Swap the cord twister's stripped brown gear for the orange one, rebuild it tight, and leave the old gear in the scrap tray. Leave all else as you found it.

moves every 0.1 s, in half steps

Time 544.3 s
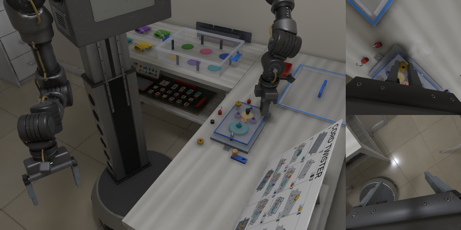C540 R409677375504597474419487442110e390650461 L580688472500600500498500400023e592585521

L498502499500634500500e505480485
L498502499500634500500
L498502499500634500500
L500502500500634500500
L500502500500634500500
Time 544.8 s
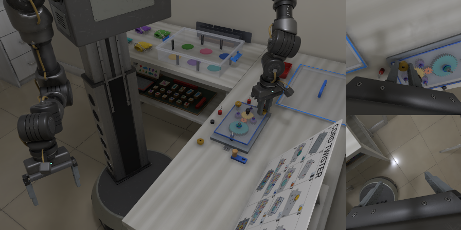C540 R409677375504597474419487442110e390649461 L580688472500600500405500469023e593581518

L500502500500634500500
L500502500500632500500e503482479
L500502500500634500500
L500502500500634500500
L500502500500634500500
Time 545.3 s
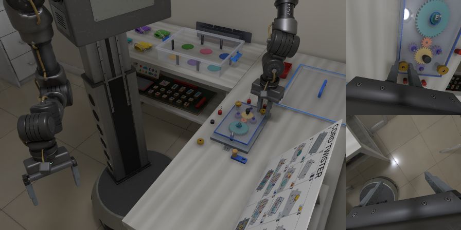C540 R409677375504597474419487442110e390649461 L580688472500600500431500572023e594576514

L500502500500626500500e502480481
L500502500500584500500
hold
L500502500500508500500
hold
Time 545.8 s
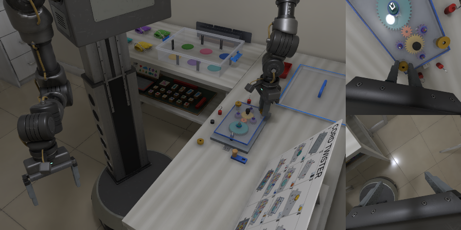C540 R409677375504597474419487442110e390649461 L580688472500600500484500599023e594573512

hold
L500500500
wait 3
L500500500500450500514
L500502500500400500500
L500502500500368500500
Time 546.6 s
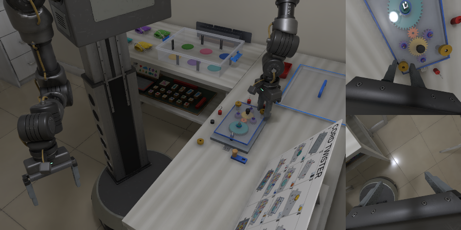C540 R409677375504597474419487442110e390649461 L580688472500600500466500594033e594575513

L500502500500364500500
L500500500500366500500e498516514
L500500500500368500500
L500498500500366500500
L500500500500366500500
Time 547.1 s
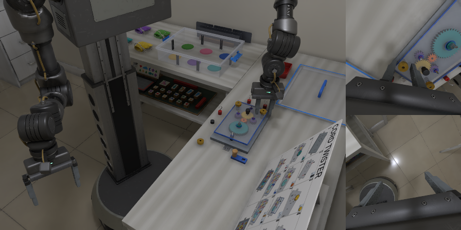C540 R409677375504597474419487442110e390649461 L580689472500600500400500499037e594580517

L500500500500364500500
L500500500500366500500
L500500500500366500500e497512507
L500500500500368500500
L500500500500366500500
